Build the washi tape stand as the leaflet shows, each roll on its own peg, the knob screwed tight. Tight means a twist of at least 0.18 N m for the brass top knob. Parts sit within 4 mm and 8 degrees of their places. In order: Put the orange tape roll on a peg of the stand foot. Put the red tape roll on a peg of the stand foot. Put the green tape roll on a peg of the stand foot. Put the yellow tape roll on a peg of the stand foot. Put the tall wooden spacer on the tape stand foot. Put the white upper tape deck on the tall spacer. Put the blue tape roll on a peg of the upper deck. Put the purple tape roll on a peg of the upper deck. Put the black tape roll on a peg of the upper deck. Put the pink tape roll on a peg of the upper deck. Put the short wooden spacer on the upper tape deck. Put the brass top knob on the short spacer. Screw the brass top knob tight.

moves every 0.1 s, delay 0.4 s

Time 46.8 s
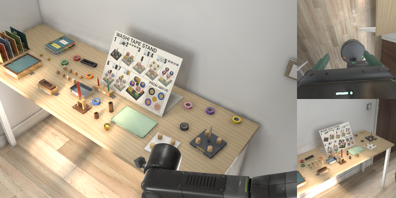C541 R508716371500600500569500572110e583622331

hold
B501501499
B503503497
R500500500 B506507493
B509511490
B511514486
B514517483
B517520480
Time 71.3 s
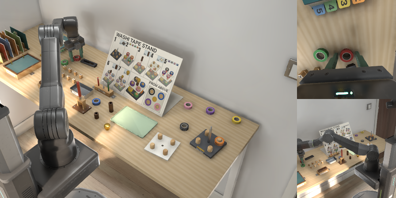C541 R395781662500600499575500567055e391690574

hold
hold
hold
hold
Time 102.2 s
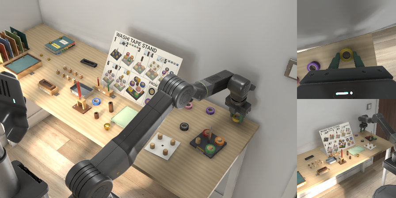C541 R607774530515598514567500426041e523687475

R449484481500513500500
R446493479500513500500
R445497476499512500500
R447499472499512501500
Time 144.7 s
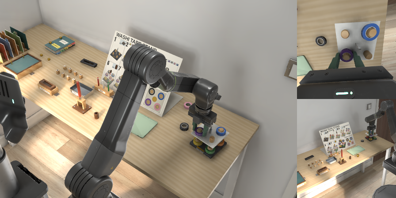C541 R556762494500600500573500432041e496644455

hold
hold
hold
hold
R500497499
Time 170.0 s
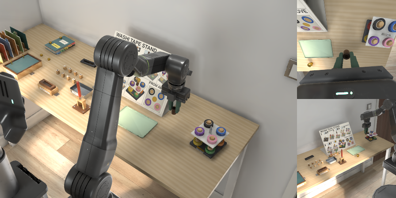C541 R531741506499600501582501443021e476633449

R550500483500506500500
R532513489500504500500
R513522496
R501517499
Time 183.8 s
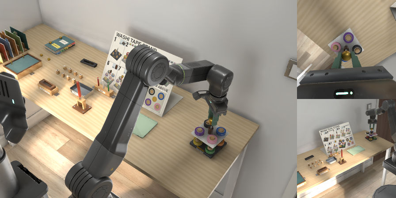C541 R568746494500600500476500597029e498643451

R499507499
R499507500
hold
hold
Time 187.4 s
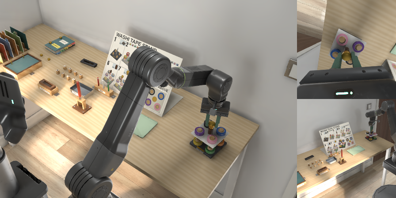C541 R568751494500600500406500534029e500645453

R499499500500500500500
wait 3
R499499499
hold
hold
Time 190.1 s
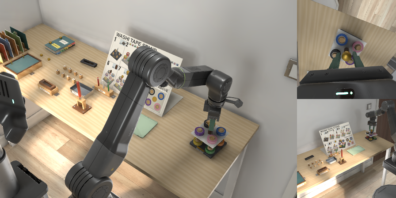C541 R568752494500600500484500401039e500645453

R499499499500443499500
R499499500500443500500
R500499500499443500500
R499499500500443500500
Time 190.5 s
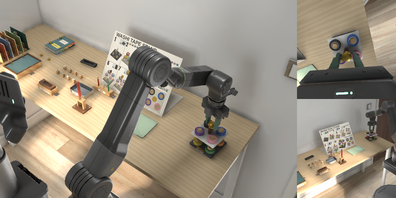C541 R568752494500600500564500424039e500645453

R499499499500443500500
R499499499500443499500
R499500499500443499500
R499499500500443500500
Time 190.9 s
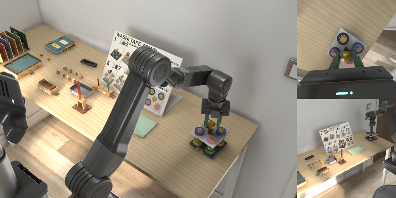C541 R568752494500600500600500498039e500645453

R500499500500443500500
R499499499500448500483
R499500499500468500500
hold
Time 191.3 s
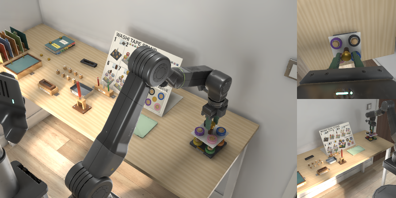C541 R568752494500600500568500574039e500645453

R499499500
hold
hold
hold
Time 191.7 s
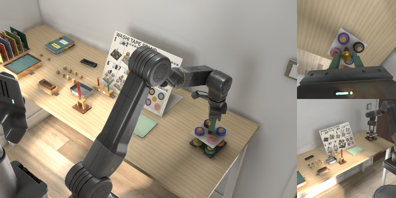C541 R568752494500600500514500599039e500645453

hold
R499499500500522500504
R499499500500544500500
R499499500500552500500
R499499500500553500500
R499499500500554500500
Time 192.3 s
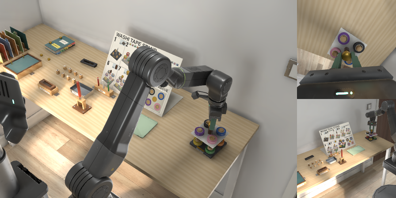C541 R568752494500600500518500598029e500645453

R499499501500554500500
R499499501500553500500
R499499501500553500500
R499499501500554500500
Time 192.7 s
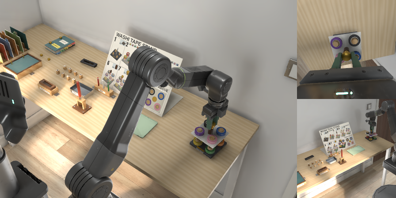C541 R568752494500600500581500559029e500645453

R500499501501554499500
R500499501501553499500
R500499501500553500500
R500499501500554500500
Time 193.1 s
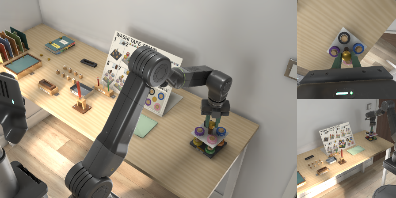C541 R568752494500600500599500485029e500645453

R500499501501554499500
R500499501501554499500
R500499500500553499500
R500499500500553500500
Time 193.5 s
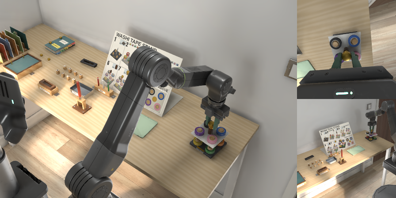C541 R568752494499600499559500419029e500645453

R500499500500554500500
R500499500500554499500
R500499500500553499500
R500499500500553500500
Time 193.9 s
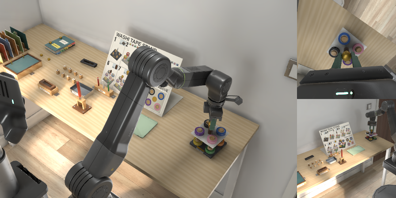C541 R568752494500600500485500401029e500645453

R500499500500553500500
R500499500500553500500
R500499500500553500500
R500499500500553500500
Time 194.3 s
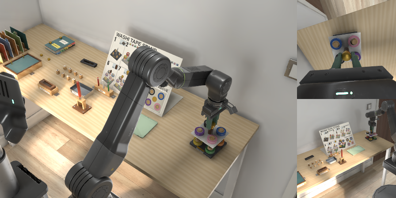C541 R568752494500600500419500441029e500645453

R499499500500550499500
R499499500501532499500
hold
R499499499500502500500
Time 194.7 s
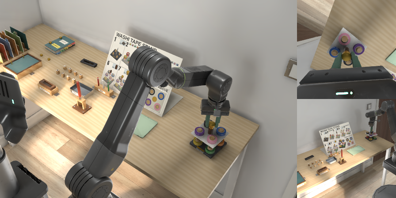C541 R568752494500600500401500516029e500645453

hold
hold
hold
hold
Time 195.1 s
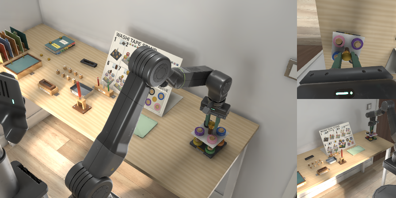C541 R568752494500600500414500551029e500645453

hold
hold
R499498499
hold
hold
R499498499500500500510
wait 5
R499500500500487500500
R499501499500465500500
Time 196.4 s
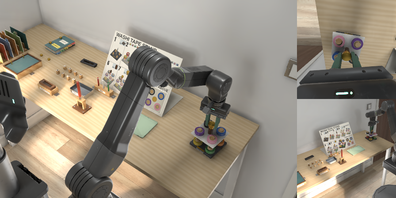C541 R568752494500600500414500551036e500645453

R499501499500449500500
R499500499500443500500
R499499500500443500500
R499499500500443500500
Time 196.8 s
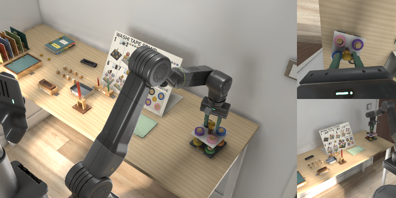C541 R568752494500600500408500539039e500645453

R499499500500443500500
R499499499500443500500
R499499499500443500500
R500499499500443500500
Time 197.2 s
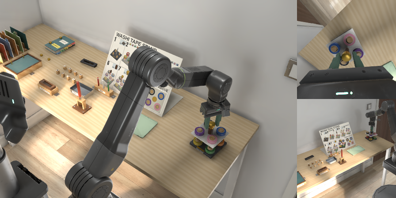C541 R568752494500600500409500458039e500645453

R500499500500443500500
R499500500500442500500
R498500500500442500500
R499499499500443500500
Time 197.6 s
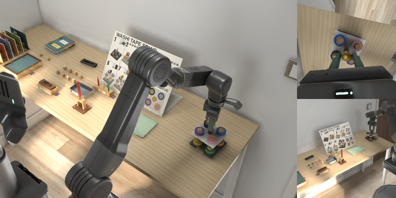C541 R568752494500600500472500404039e500645453

R499499499500443500500
R499499499500443500500
R499499500500443500500
R499499500500443500500
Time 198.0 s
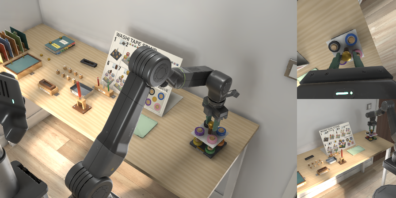C541 R568752494500600500554500416039e500645453

R499499499500443500500
R499499499500443500500
R500499499500443499500
R499500500500443499500
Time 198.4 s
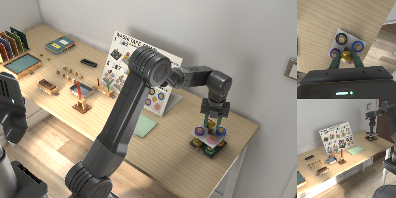C541 R568752494500600500599500485039e500645453

R499499500500443500500
R499499500500443500500
R500499499500455500483
R499499499500478500500
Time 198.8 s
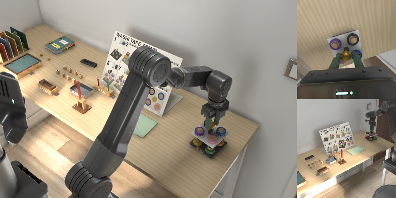C541 R568752494500600500577500564039e500645453

hold
hold
R499499499500500500500
hold
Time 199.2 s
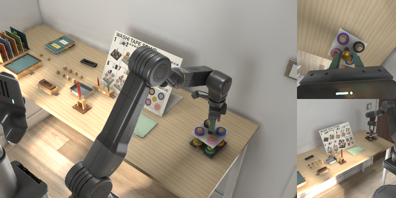C541 R568752494500600500516500599039e500645453

hold
R499499499500500500504
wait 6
R499499499500522500500
R499499499500544500500
R499499499500552500500
R499499499500552500500
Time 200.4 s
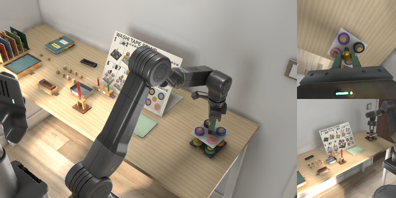C541 R568752494500600500514500599029e500645453

R499499499500553500500
R499499499500553500500
R499499499500553500500
R499499499500553500500
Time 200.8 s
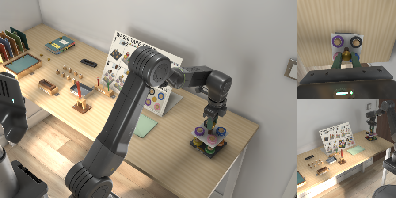C541 R568752494500600500568500573029e500645453

R499499499500553500500
R500499499500553500500
R500499499500552500500
R500499499500552500500
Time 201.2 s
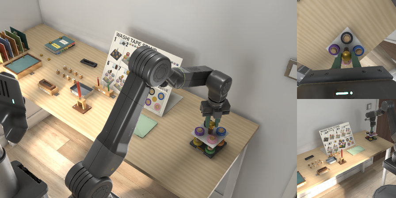C541 R568752494500600500600500503029e500645453

R500499499500553500500
R500499499500553500500
R500499499500553500500
R500499499500553500500
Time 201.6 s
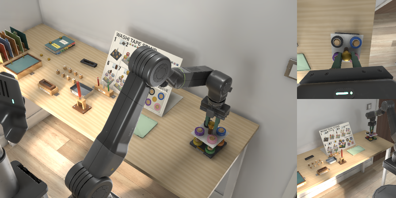C541 R568752494500600500573500432029e500645453

R500499499500553500500
R500499499500553499500
R500499499500553499500
R500499499500553500500
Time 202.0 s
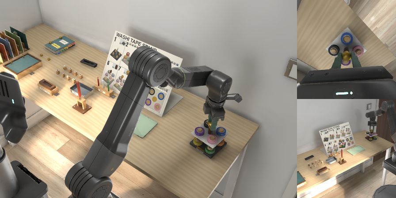C541 R568752494500600500503500400029e500645453

R500499499500552500500
R500499499500552500500
R500499499500553500500
R500499499500553500500
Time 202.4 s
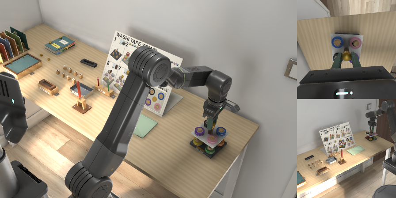C541 R568752494500600500431500427029e500645453

R500499499500553500500
R499499499500549500500
R499499499500531500500
hold
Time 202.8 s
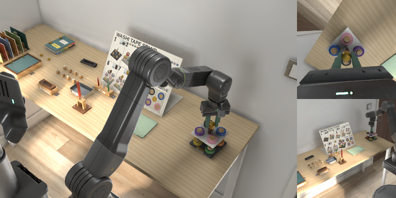C541 R568752494500600500400500497029e500645453

R499499499500502500500
hold
hold
R499499499500500500510
